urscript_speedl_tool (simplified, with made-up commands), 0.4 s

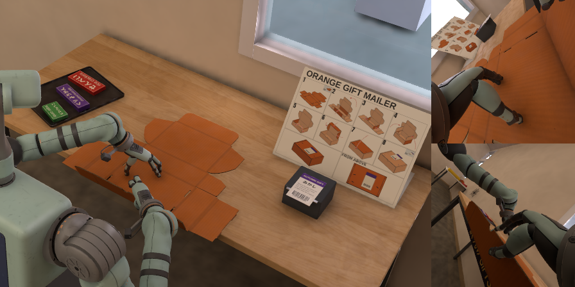R -151 1251 1218, -25 74 62, -28 -67 69, 44, tips 12 11 105, 18 68 105, 3 67 106. L -143 1309 1367, 3 100 0, -100 3 -3, 81, tips 12 8 103, 18 -89 104, 4 -85 106. Base. Camera 1323, 4 65 76, 100 -6 0

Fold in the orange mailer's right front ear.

right: speedl(in_tool([-0.132, -0.107, -0.130, 0.19, 0.00, 0.03]), a=5)
right: rq_move(96)
right: set_thumb([0.003, -0.007, 0.000])
right: set_index([0.000, 0.007, 0.000])
right: set_middle([0.000, 0.008, 0.000])
left: speedl(in_tool([0.132, 0.036, -0.009, 0.01, -0.01, -0.05]), a=5)
left: rq_move(0)
left: set_thumb([0.000, 0.010, 0.002])
left: set_index([0.000, 0.000, 0.000])
left: set_middle([-0.005, -0.026, -0.003])
set_base([0.000, 0.000, 0.000])
